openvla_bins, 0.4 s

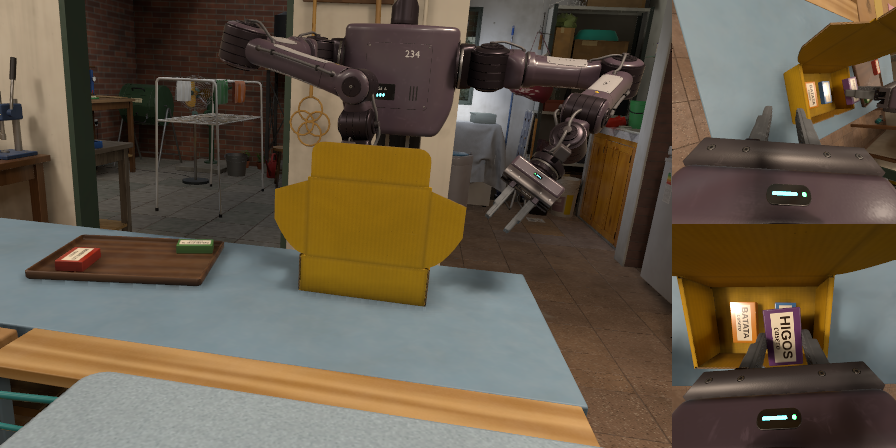R 27 2 1069, -9 100 0, -99 -9 10, 49. L 323 -9 1020, -67 73 -8, -72 -64 27, 33. Base. Camera 1200, 6 -96 -26

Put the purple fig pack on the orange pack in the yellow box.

185 137 115 129 142 132 108 128 128 128 128 128 128 78 128 128 128
